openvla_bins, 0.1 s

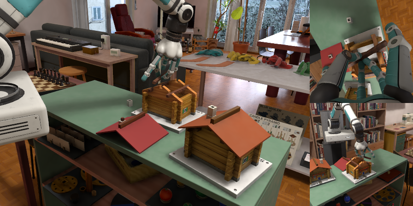R 27 -108 1043, -25 85 46, 89 40 -24, 7, tips 0 -11 145, 89 -29 145, 6 10 146, -7 10 145, -100 -32 140. Base. Camera 470, 3 -92 -39

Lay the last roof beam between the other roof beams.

133 129 123 130 139 135 0 128 128 128 128 128 128 128 128 128 128 128 128 128 128 128 128 128 128
